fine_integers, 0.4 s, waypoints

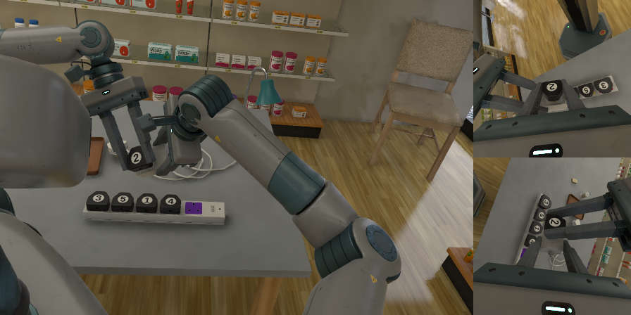R 454 337 194, 8 57 -82, 40 73 55, 54. L 404 351 199, -4 -61 -79, -54 68 -50, 49. Camera 57 -197 691, 63 51 -59, 69 -71 13
45412,33682,19385,-6436,-28809,-9311,5440,40444,35074,19899,7631,-26724,9022,4886

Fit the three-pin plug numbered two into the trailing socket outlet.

45242,33696,19561,-6354,-28735,-9358,4439,40622,35117,19667,7638,-26769,9014,3905
